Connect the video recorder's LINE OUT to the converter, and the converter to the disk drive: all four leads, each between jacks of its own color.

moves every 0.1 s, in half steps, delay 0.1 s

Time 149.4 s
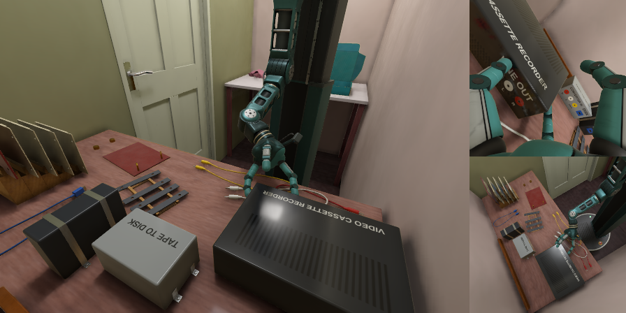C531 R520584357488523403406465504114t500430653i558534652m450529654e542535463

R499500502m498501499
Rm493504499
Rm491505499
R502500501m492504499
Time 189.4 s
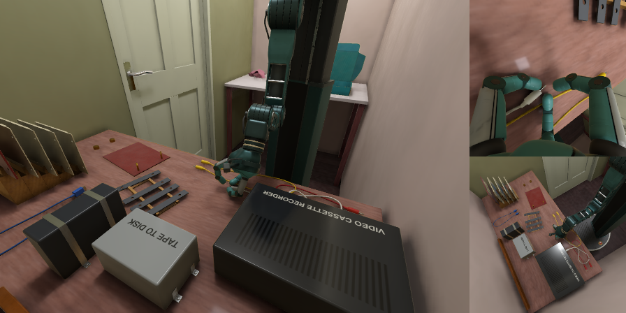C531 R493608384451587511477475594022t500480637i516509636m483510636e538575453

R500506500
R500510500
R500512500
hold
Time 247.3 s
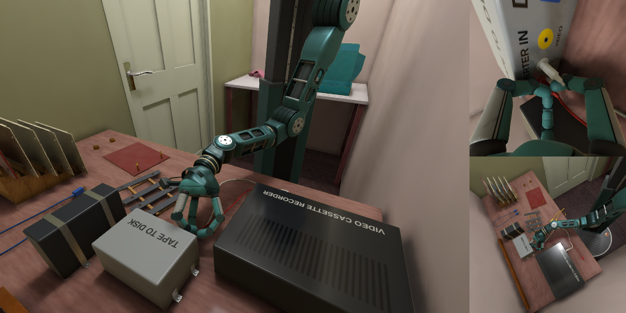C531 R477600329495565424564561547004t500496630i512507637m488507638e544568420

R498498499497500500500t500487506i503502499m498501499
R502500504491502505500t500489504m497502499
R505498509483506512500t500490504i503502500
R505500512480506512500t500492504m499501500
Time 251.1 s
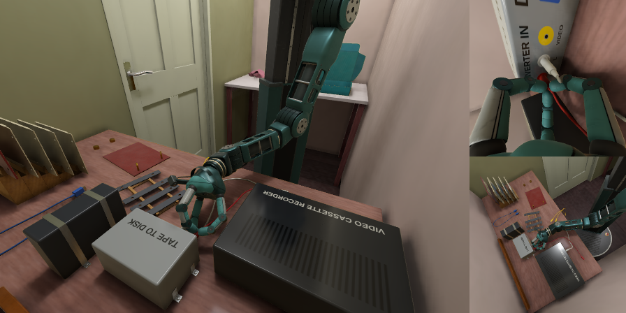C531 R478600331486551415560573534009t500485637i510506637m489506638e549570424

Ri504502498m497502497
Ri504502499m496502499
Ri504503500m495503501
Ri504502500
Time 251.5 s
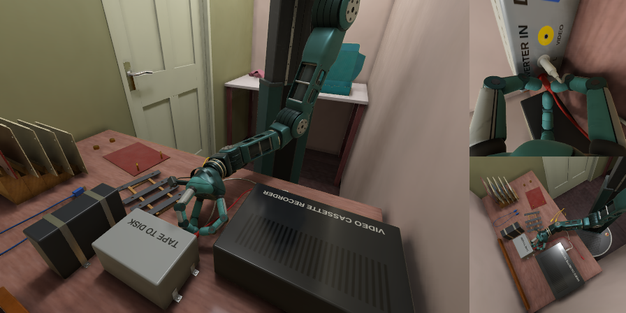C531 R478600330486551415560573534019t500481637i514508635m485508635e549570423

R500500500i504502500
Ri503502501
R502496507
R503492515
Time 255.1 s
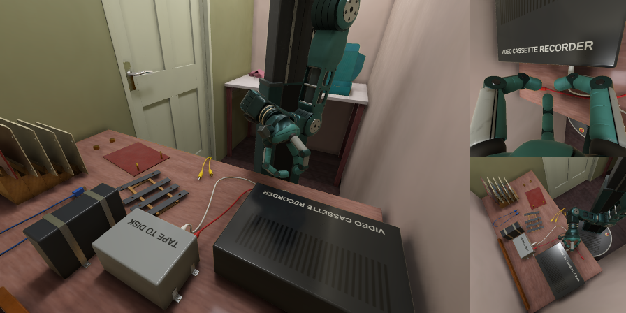C531 R541583363534578447457563565023t500480637i518510636m483510636e566575437

R553536508506466508500
R549538504508466506500
R546540501508464506500
R540540499508466506500
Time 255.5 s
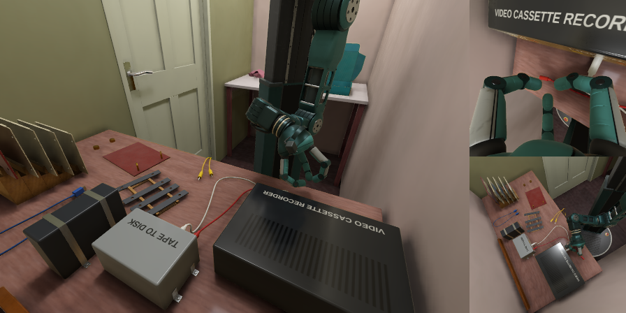C531 R554593364542583464435555552023t500480637i518510636m483510636e566575436

R534538497506468505500
R526532493506470505500
R521526494505476504500
R514518496503484503500
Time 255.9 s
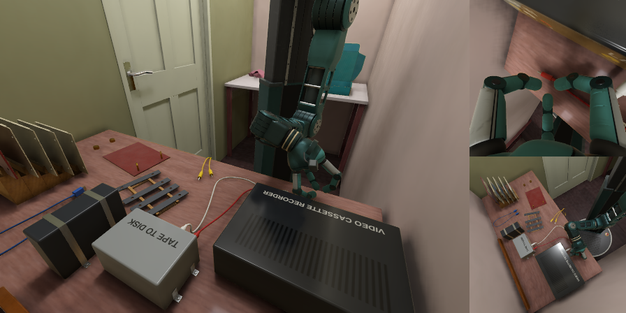C531 R560599364545586476424551540023t500480637i518510636m483510636e564574432

R508512496503490503500
R504506498502494501500
R501504498
R500502500500498500500
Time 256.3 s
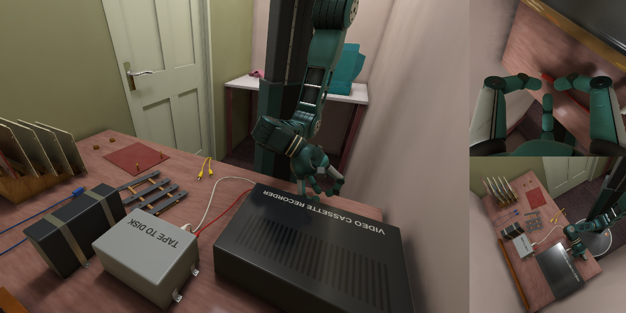C531 R560601363545587479422550537023t500480637i518510636m483510636e563574431

hold
hold
R511512496500494500500
R519524495500488500500
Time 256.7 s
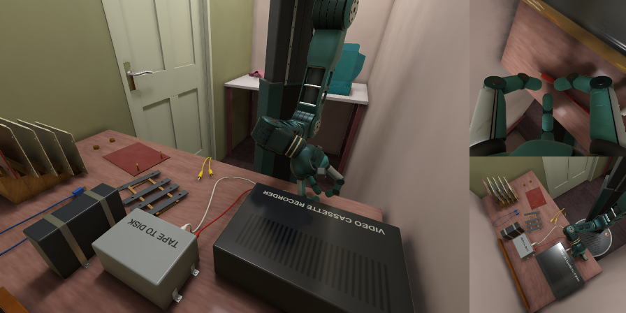C531 R562603363546587480420550534023t500480637i518510636m483510636e563574430

R519532495500488500500
R515534494500490500500
R508530496
R503522500498498499500
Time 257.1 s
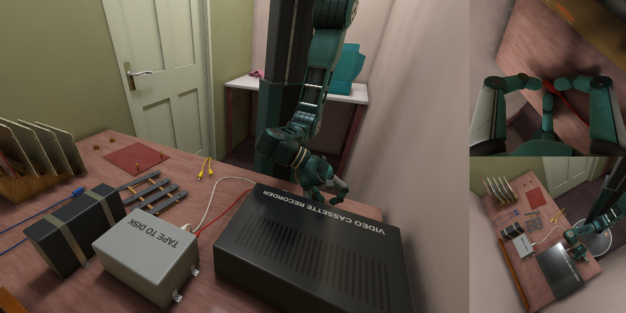C531 R565609362547587483419550529023t500480637i517510636m483510636e563574429

R502512501
Rt500503500i498499501m502499501
Rt500505500i496498501m503498501
hold
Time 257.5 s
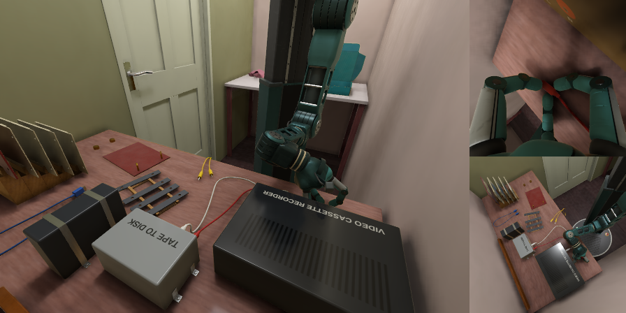C531 R564609362547587483418550529019t500483637i516509636m485509636e563574429

Rt500500499i499500500m501500500
Rt500502499i497498498m503498498
Rt500504497i495497496m506497496
Rt500505497i494496496m506496496
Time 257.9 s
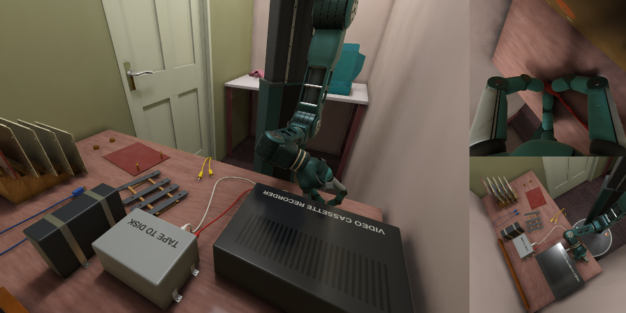C531 R564610362547587483418550529013t500486634i513508635m487507635e563574429

hold
Rt500502500
hold
Rt500500501
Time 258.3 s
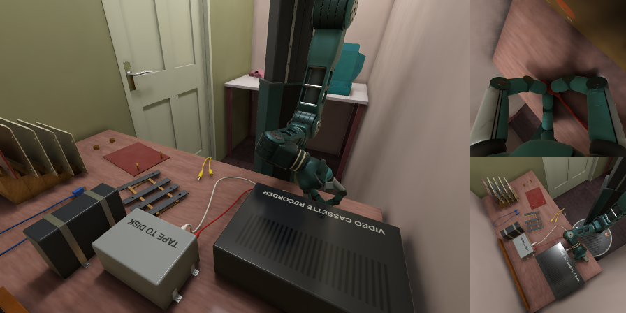C531 R564609362547587483418550529011t500489633i513508635m487507635e563574429

R501508498
hold
Ri494497496m507497496
R499500502500506497500t500502499i490495493m510495493
R496492505498512496500t500503499m510495493
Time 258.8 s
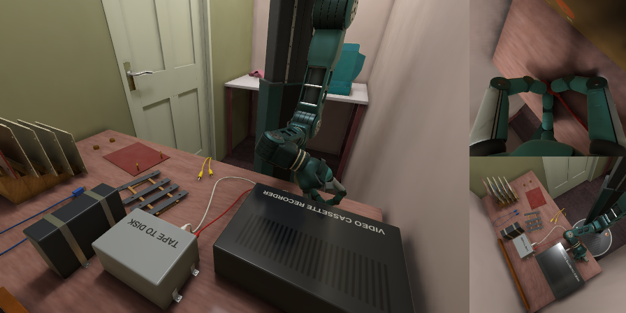C531 R564609362547586482419550529011t500489633i513508635m487507635e563574430

R494478508498520493500m510495493
R491466511498526490500t500501500i490495493m510495493
R489460517499530489500i490495493m510495493
R486456517497532487500t500500501i490495492m510495492
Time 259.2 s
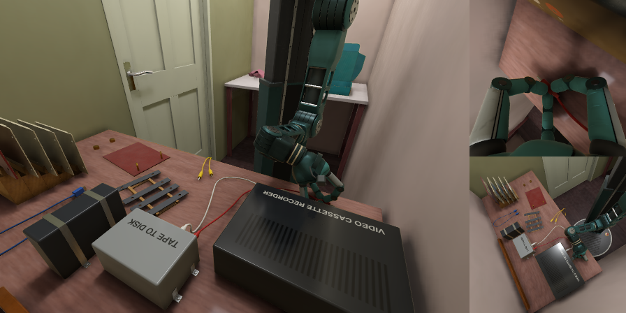C531 R563604364548583473428555541009t500491632i513507635m488507635e567575435

R483456517497534487500i490495492m511495492
R482460519497534487500i489495492m511495492
R479464519497534487500i489495492m511495492
R479468519496534486500i489496492m511495492
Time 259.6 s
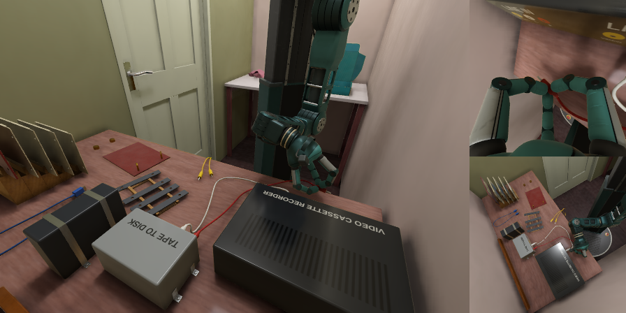C531 R559595368547578459446562557009t500491632i513507635m488507635e573575442

R476472519496534486500t500500502i489496492m511496492
R473476517499536486500i489496492m511496492
R472480516499534486500i489496492m511496492
R470484514497534487500i489496492m511496491
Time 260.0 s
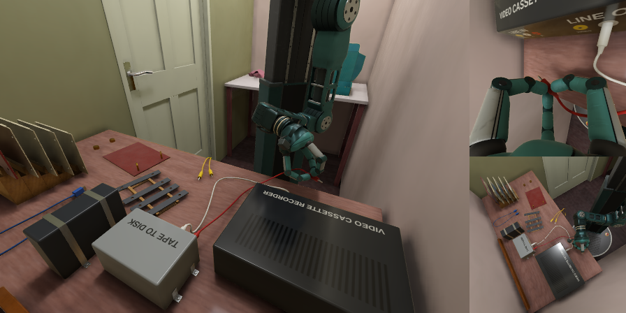C531 R552588372542571444473569567009t500490633i513507635m488507635e580575445

R470488511497534487500i489496492m511496491
R470492509499534486500i489496492m511496491
R468498505499534486500i489496492m512496491
R467502502499534486500i489496492m512496491
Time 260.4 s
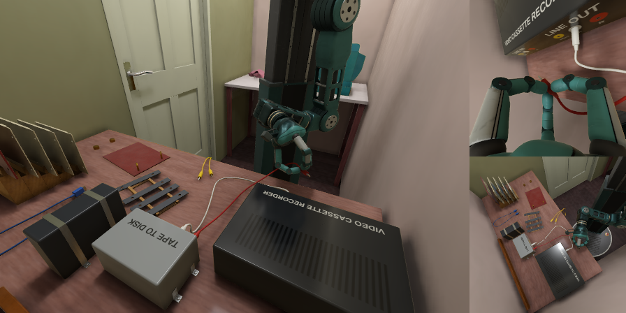C531 R546586373535567434495571570009t500490634i513507635m488507635e586574446

R469506500499534486500i489496492m512496491
R468508497499534486500i489497492m512496491
R471514494497534487500i489497492m512496491
R472518493496534486500i489497492m512497491
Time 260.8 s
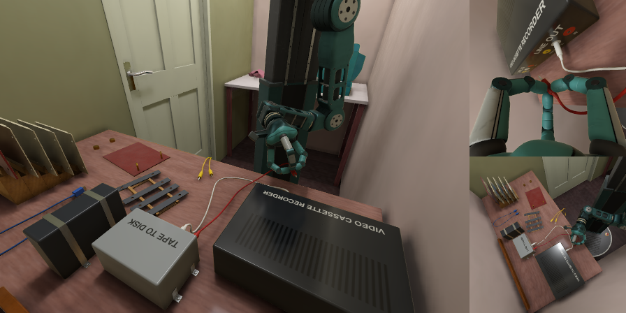C531 R538587373524563426521571567009t500490634i513507635m488507635e592573447

R475522492497534485500i489497492m512497491
R476526491499534486500i488497492m512497491
R479532491500534484500i488497492m512497491
R479532491497534485500i488497492m512497491
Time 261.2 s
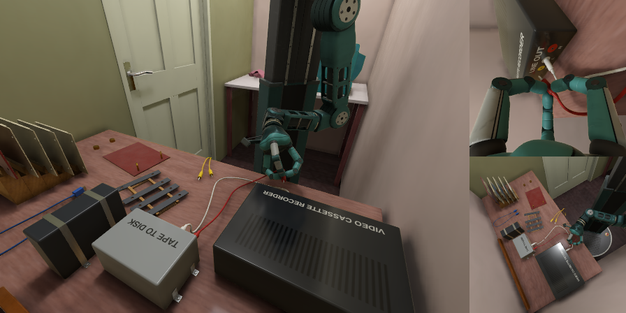C531 R532593370509559420548568556009t500490634i513507635m488507635e597571450

R484532492499530486500i488497492m512497491
R486530491499526489500i488497492m512497491
R491522495499518492500i488497492m512497491
R494516498499512494500t500500501i488497492m512497491
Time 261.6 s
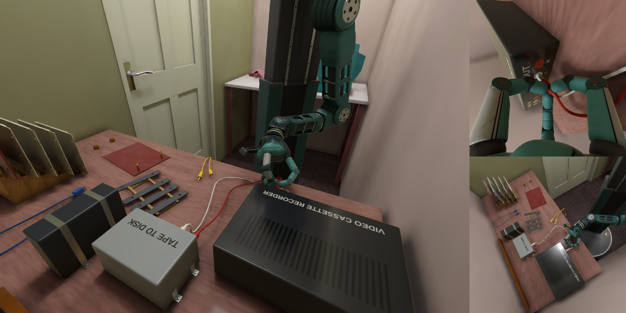C531 R529599369500558418563563545009t500490634i513507635m488507635e598570455

R497508497500508497500t500505497i489494493m511494493
hold
hold
R500500500t500503499m512493492
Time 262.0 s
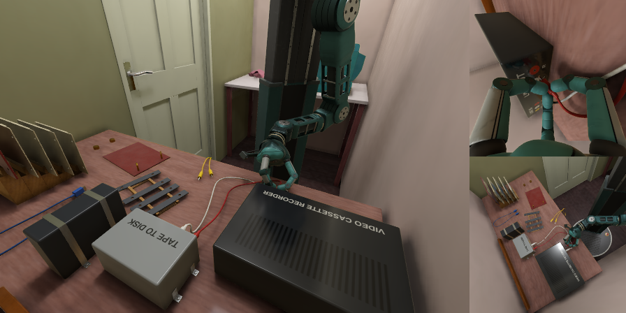C531 R528601368497558418566562542007t500493631i512507636m488507636e598570456

hold
Ri488493492m512493491
Ri488493491
Rt500501501
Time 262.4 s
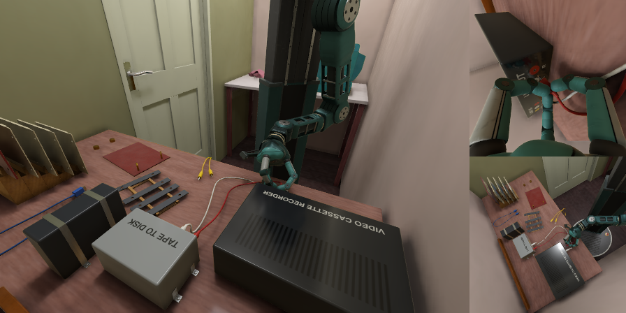C531 R528601368497558418566562542006t500495631i513507637m488507637e598570456

hold
hold
R494498495503498500500t500502501
R488498493505494497500
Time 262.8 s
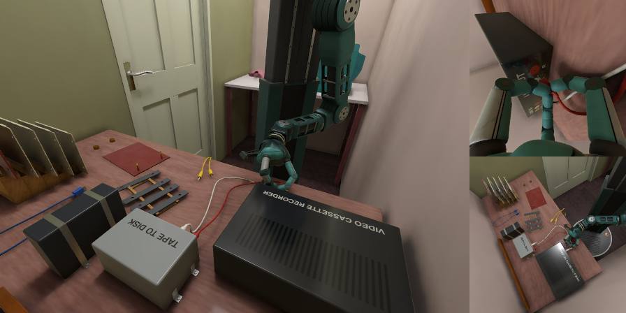C531 R528601368498558418566562542006t500495631i512507637m488507637e597570455

R488498493505492497500m513493490
R491498495505494497500
R497500495
R499500494
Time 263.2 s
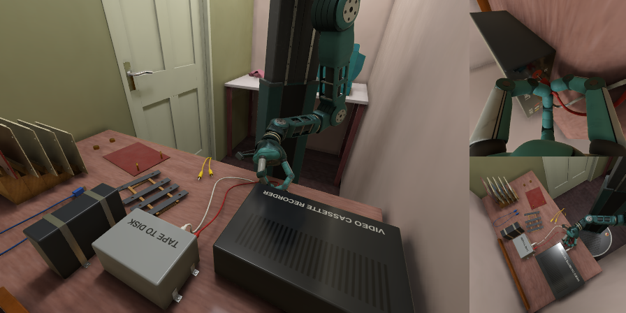C531 R526600366503561421566559548005t500495631i513507637m489507638e594571453

R502502494
R502502491
R498500493
R495498496
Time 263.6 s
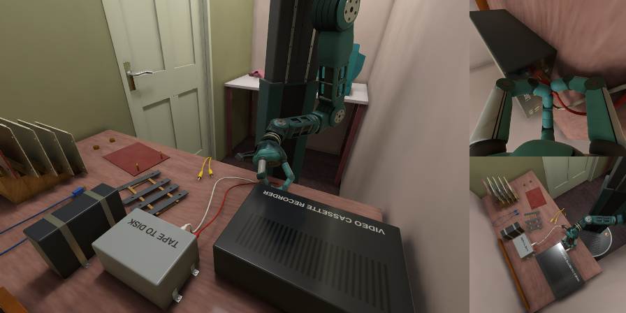C531 R526601365503561421565559548005t500496630i513507637m489507638e593572453

R495498496
R497498497
hold
hold
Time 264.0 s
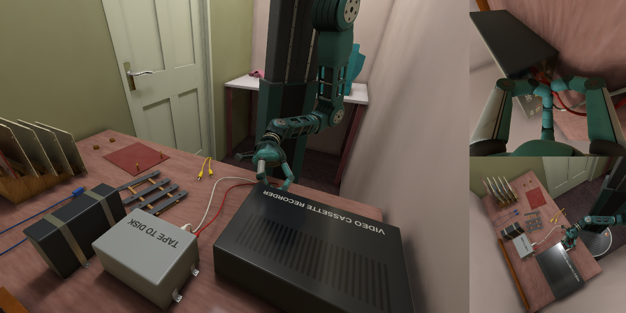C531 R526600365503561421566559548005t500496631i513507637m489507638e592572453

R497498497499502502500t500501501i486492490m513492489
R495498496497504503500i486492488m514492488
R495498496495504503500t500501500
R494498495
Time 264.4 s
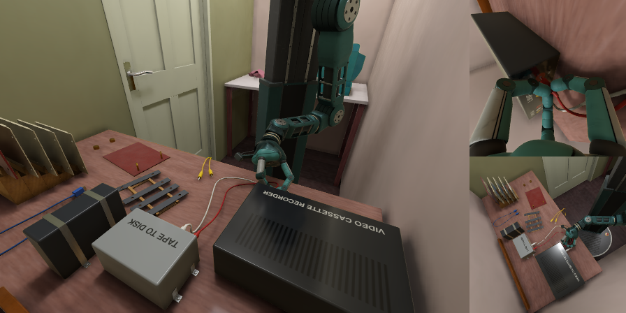C531 R525600365500559420565561545005t500496631i513507637m488507638e593572453

R495498493
R495498493500500500500
R494498492
R494500492503500500500
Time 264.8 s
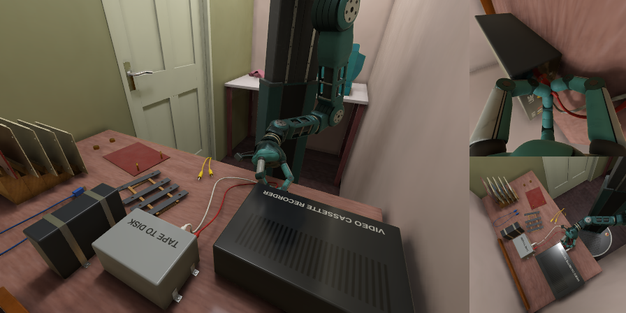C531 R525600364500559419565561545005t500496630i513507637m488507638e592572453

hold
R495498493500500500500
hold
hold
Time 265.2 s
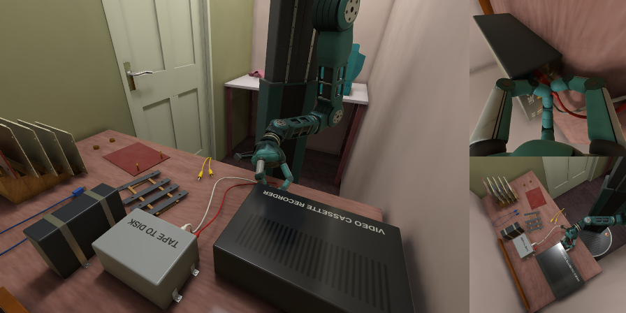C531 R525600364501560420566560546005t500496630i512507637m488507638e591572453

R497500497i489494492m511494491
R498500499i496498497m504498497
Rt500499500i501500500m499500500
R500500500499500502500t500498500i501501500
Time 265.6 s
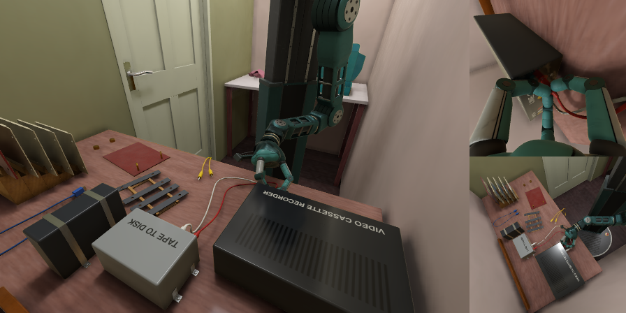C531 R524600364501560420566560546005t500496630i513507637m488507638e592572453

R503500505491506505500t500497500i502501500m498501500
R507502511484512507500t500497500i502501500m498501500
R508504512484514507500t500497500i503502500m497502500
R507504514486514507500t500496506i497498499m504498499
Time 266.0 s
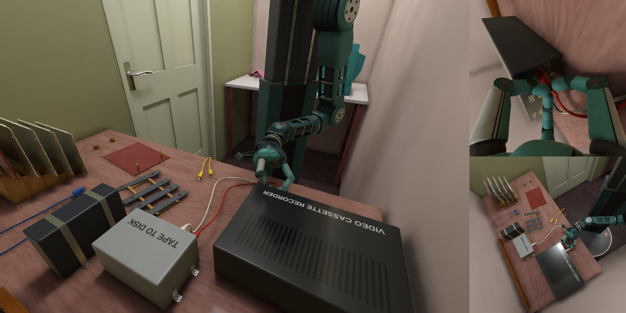C531 R525600365493552415566567535011t500492630i515509637m486508638e596570456

Ri495497499m505497499
hold
R498498499499500502500t500499501i499499499m502499499
Rt500502499i497498498m504498497
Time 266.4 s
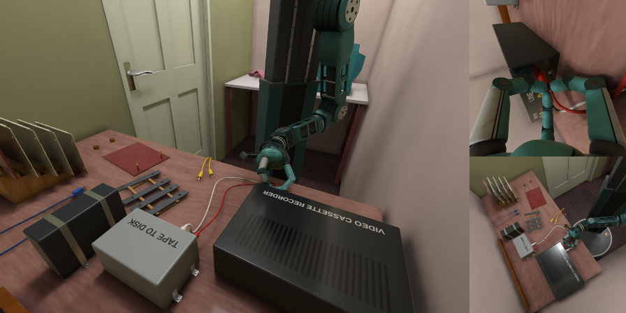C531 R526600366488549414565569530007t500489636i511506636m490506637e597569458

Rt500504497i495497496m506496495
R500500500t500505497i494496496m508496495
Rm507496495
R500500497t500501500i496498497m505497496
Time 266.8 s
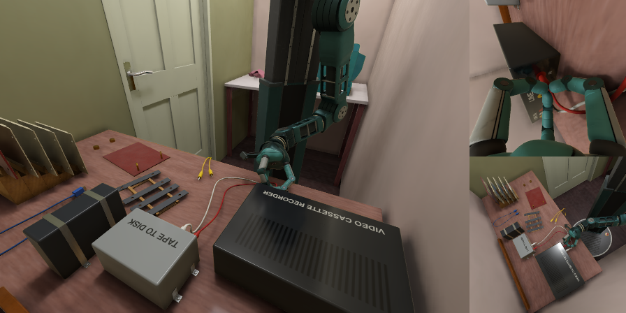C531 R526600366488549414565570530003t500493633i510506636m490506636e597569458

R497500495t500496503i498499501m501500500
R494500492
R493500489t500496503
R491500485t500496503m502499500
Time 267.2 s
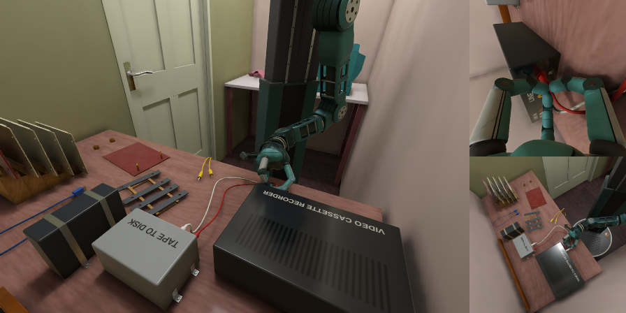C531 R525600366488549413565569530005t500491635i510506637m489506637e596570458

R490500484t500499501i497498500
R490500484m504498499
R490498484i496497499
R488498483i495497499m505497499
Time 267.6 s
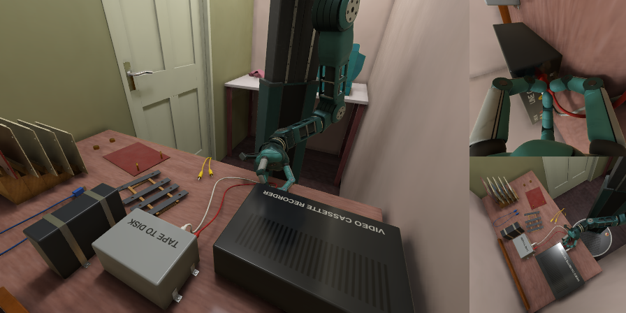C531 R525600365488549414565569530008t500489637i511506637m489507637e595570457

R488500480
R487500479
Ri494497498m506496498
Rt500501500i494496498
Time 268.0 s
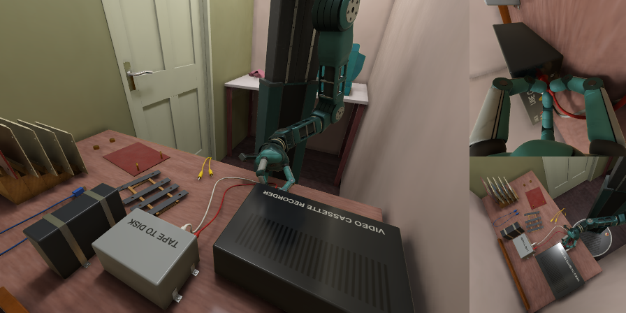C531 R525600364489549414565569531008t500489637i511506637m488507637e594570457

Ri493496498m507496498
hold
R488498483m508495498
R494498495i492495497m508495497
R501498506t500497499i495497497m505497497
R502500504t500491500i501501497m499500497
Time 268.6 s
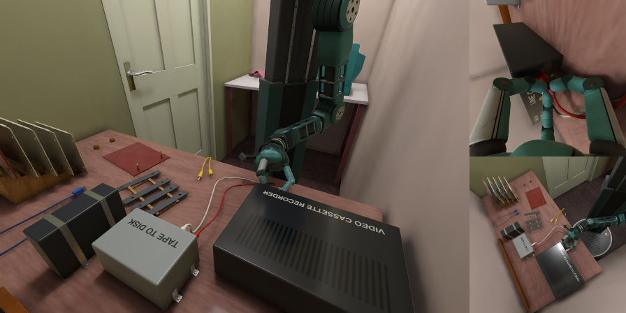C531 R525600365488549414565569530007t500490637i511506639m489506639e596570458

Rt500491500i503502496m498501496
Ri504502496m497502496
Ri504502499m496502498
Ri504502501m496502501
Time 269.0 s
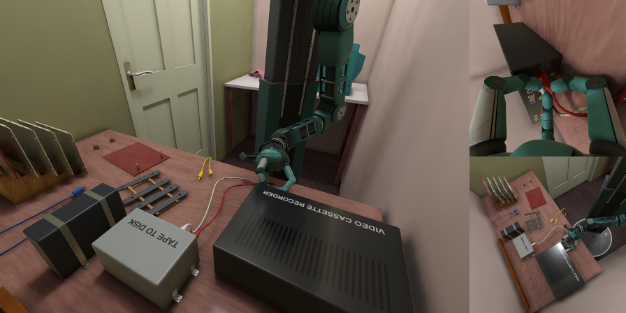C531 R525600365488549413565570530017t500480636i514508634m487508634e596570458

R500500500i503502502m497502502
R502496507m498501502
R502492517
R503484528
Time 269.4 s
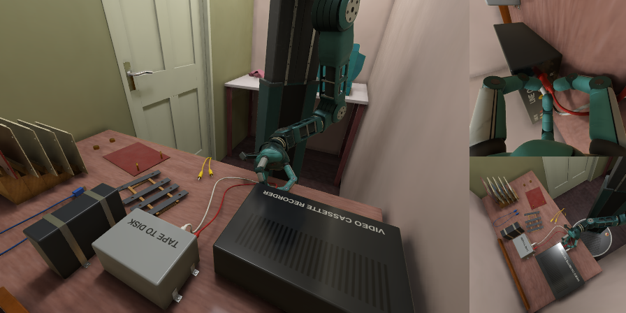C531 R525599366488549414565569530022t500480636i517510636m483510636e598569457

R505478538
R507476545
R509476546
R506480536
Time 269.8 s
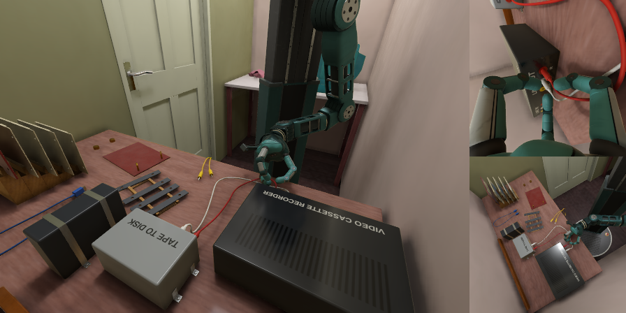C531 R526595375488549414565570530023t500480636i517510636m483510636e607567453

R504486524
R501492511
R499496504
R500500503
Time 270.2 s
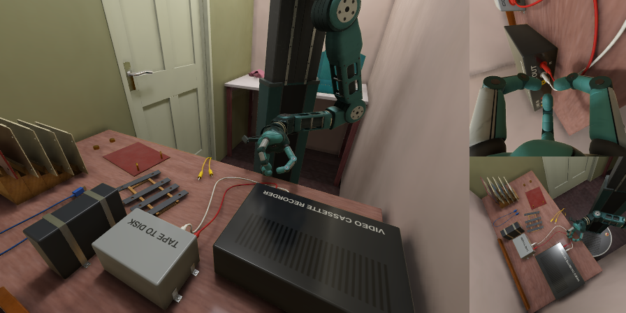C531 R527592379488549413565570530023t500480636i517510636m483510636e609566449

hold
R500500500
hold
hold
R489494504503498503500
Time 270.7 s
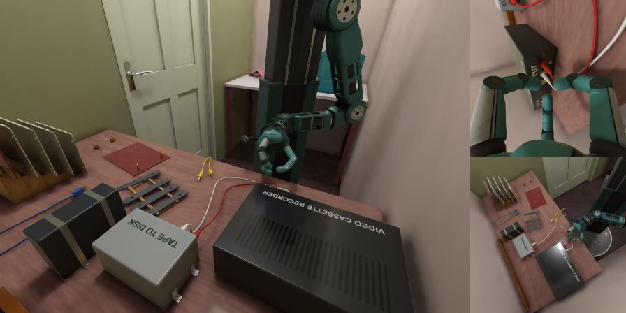C531 R527592380488549413565570530023t500480636i517510636m483510636e609566449

R475486508506494508500
R460480514511490512500
R448476519514488514500
R430476528519484518500
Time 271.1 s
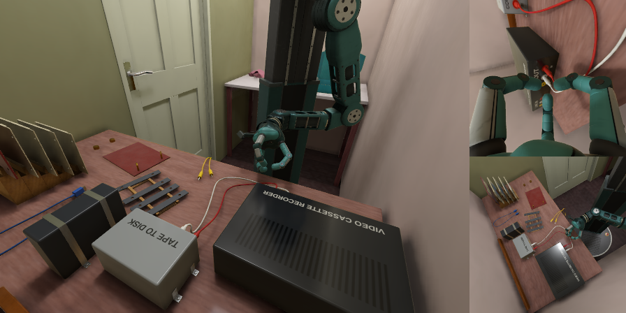C531 R519588383490554417557572540023t500480636i517510636m483510636e601570443

R415480534523480519500
R407488537524480518500
R404498538526480516500
R404510538526480516500
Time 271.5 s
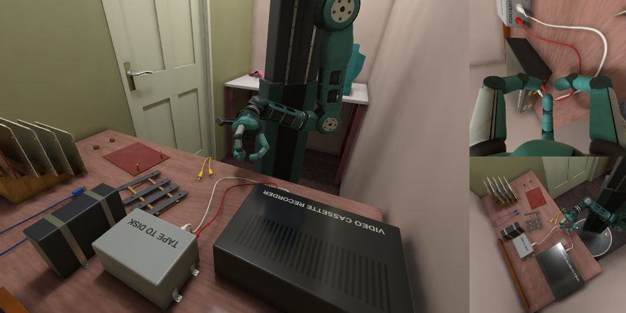C531 R500586391493567426539570560023t500480636i517510636m483510636e575575441

R407522537527482517500
R414534535529482516500
R421542530527482514500
R434544526524482512500
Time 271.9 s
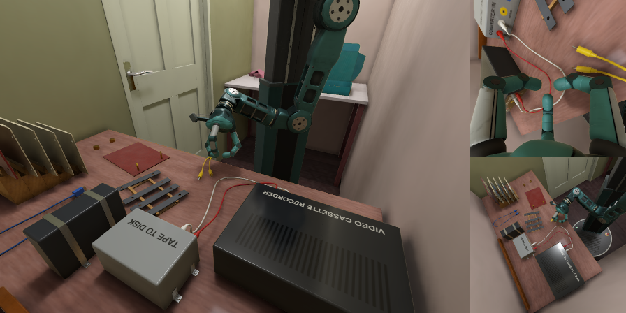C531 R480593399494580440522559578023t500480636i517510636m483510636e551573442

R449540521520486511500
R466528513514490509500
R481518508509494505500
R489510504506498502500
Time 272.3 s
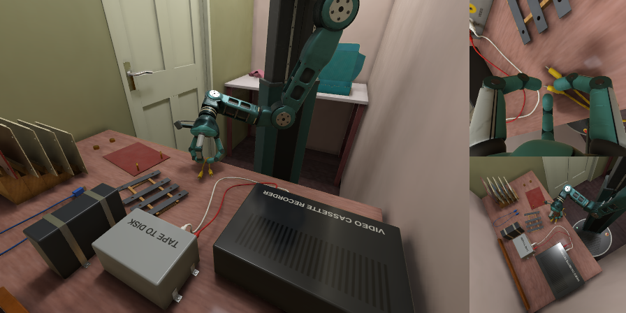C531 R472600402494586448512552585023t500480636i517510636m483510636e542570443

R496506502
R497502500502500501500
hold
hold
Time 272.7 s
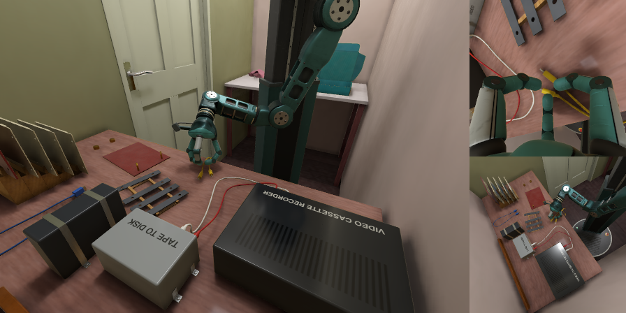C531 R471601403494587450511550586023t500480636i517510636m483510636e542569442

hold
R498506493504498493500
R496512486510498485500
R493514484512498482500
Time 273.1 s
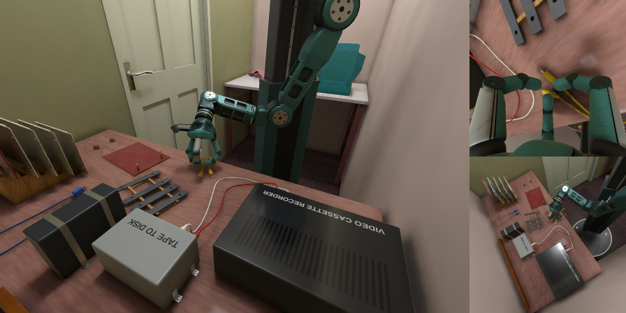C531 R471602401499588453513546588023t500480636i517510636m483510636e539568442

R494516485510498482500
R495516488510498485500
R496514489509500486500
R497516495507500488500
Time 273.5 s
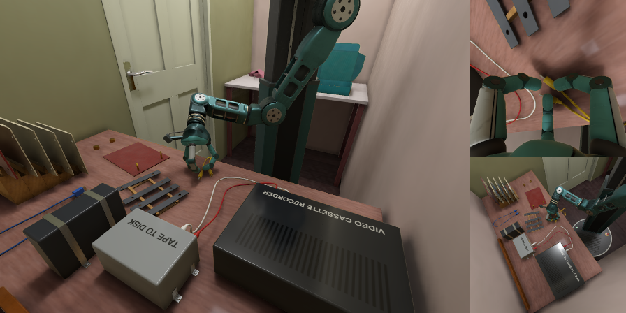C531 R470606398512591461518537591023t500480636i517510636m483510636e532565439

R497518497506500492500
R492514501504502495500
R486508501501506498500
R483504504499510507500
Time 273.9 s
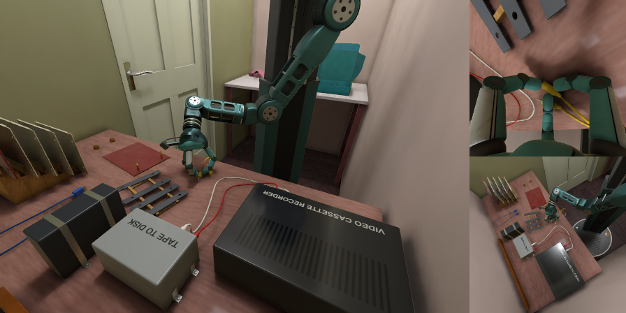C531 R468609398514592463520534592022t500480636i516509635m483510636e529564439

R483504504499514514500
R485504503496516517500i502501502
R485502503495516519500
R487502503496514517500i502501502
